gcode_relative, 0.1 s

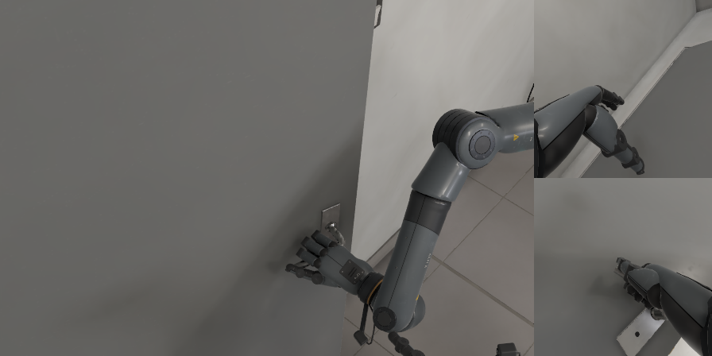R 627 -96 976, 47 -69 -55, 59 -22 78, 0, tips 66 96 79, 26 57 84, 6 57 88, -14 54 83. L 552 231 1183, 74 -68 -2, -65 -70 -29, 96, tips 17 13 122, 29 -106 124, 6 -107 125, -18 -107 121. Camera 704 762 2256, 0 -64 -77, -100 3 -3

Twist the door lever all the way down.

T1 G91 G1 X-2.7 Y-2.2 Z-3.9 A-1.9 B3.4 C-0.1 S0.0
T1 M100 (index) -0.1 2.3 4.8
T1 M100 (middle) 0.0 -2.1 -4.9
T1 M100 (ring) 0.1 -2.8 -3.9
